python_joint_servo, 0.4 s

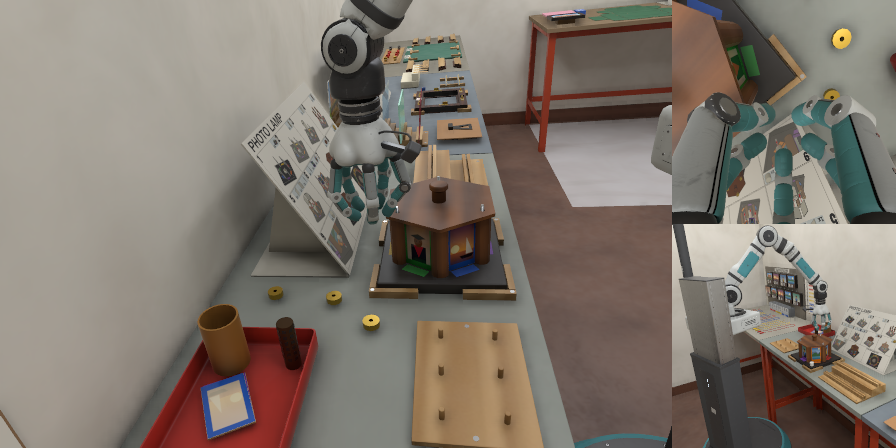R joints 33 33 107 -1 40 -9, 490 -282 151, -1 -1 -100, 92 -40 0, 35, tips 0 -27 146, 24 -8 145, 15 20 145, -15 21 145, -24 -8 146. Torso joints 749. Base. Camera 608 387 502, -8 -87 -48, -98 15 -12
arm.servo_j([0.576, 0.579, 1.870, -0.016, 0.694, -0.151])
arm.gripper.move(0.035)
arm.move_thumb(0.000, -0.027, 0.146)
arm.move_index(0.024, -0.008, 0.145)
arm.move_middle(0.015, 0.020, 0.145)
arm.move_ring(-0.015, 0.021, 0.145)
arm.move_little(-0.024, -0.008, 0.146)
torso.move(0.749)
base.move(0.000, 0.000, 0.000)

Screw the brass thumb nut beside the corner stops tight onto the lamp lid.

arm.servo_j([0.478, 0.774, 1.676, -0.011, 0.693, -0.630])
arm.gripper.move(0.038)
arm.move_index(0.025, -0.008, 0.147)
arm.move_middle(0.016, 0.022, 0.146)
arm.move_ring(-0.016, 0.022, 0.147)
arm.move_little(-0.026, -0.008, 0.147)
